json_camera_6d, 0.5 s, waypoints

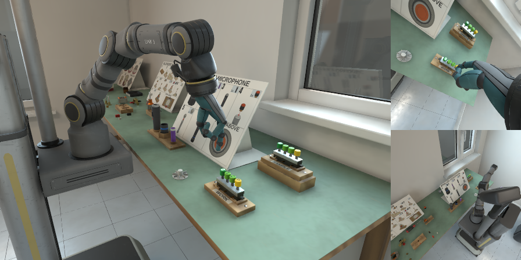R 10 29 544, -40 90 19, 88 31 37, 0, tips 27 65 79, 24 93 102, 4 34 53. Base. Camera 379, -1 -94 -33
{"arm": {"position": [0.010, 0.029, 0.544], "rotation": [-0.271, -0.316, 0.909, 0.877, 0.308, 0.368], "gripper": 0.000, "thumb": [0.027, 0.065, 0.079], "index": [0.024, 0.093, 0.102], "middle": [0.004, 0.034, 0.053]}, "base": [0.000, 0.000, 0.000]}

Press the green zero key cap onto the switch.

{"arm": {"position": [0.000, 0.020, 0.512], "rotation": [-0.271, -0.315, 0.909, 0.877, 0.309, 0.369], "gripper": 0.000, "thumb": [0.027, 0.065, 0.079], "index": [0.025, 0.093, 0.102], "middle": [0.004, 0.034, 0.053]}, "base": [0.000, 0.000, 0.000]}
